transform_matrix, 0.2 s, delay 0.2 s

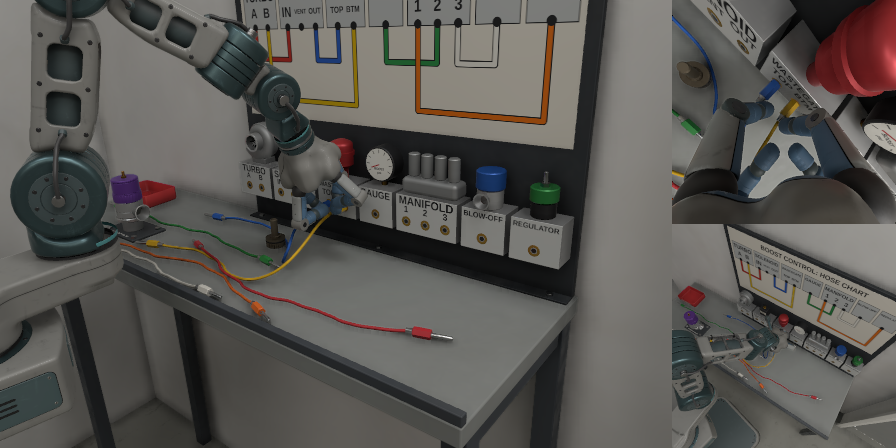R 636 -26 92, 49 11 -87, 22 -98 0, 33, tips 0 -31 161, 3 0 152, 0 20 124, -21 0 124. Base. Camera 61 -771 431, 57 74 -36, 78 -63 -5
matrix: 0.846 0.217 0.487 0.636 0.189 -0.976 0.107 -0.026 0.499 0.001 -0.867 0.092; gripper: 0.033; thumb: 0.000 -0.031 0.161; index: 0.003 0.000 0.152; middle: 0.000 0.020 0.124; ring: -0.021 0.000 0.124
base: 0.000 0.000 0.000

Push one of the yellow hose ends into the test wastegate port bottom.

matrix: 0.850 0.191 0.490 0.624 0.161 -0.981 0.104 -0.023 0.501 -0.010 -0.865 0.104; gripper: 0.038; thumb: 0.000 -0.037 0.161; middle: 0.000 0.021 0.125; ring: -0.020 0.000 0.124
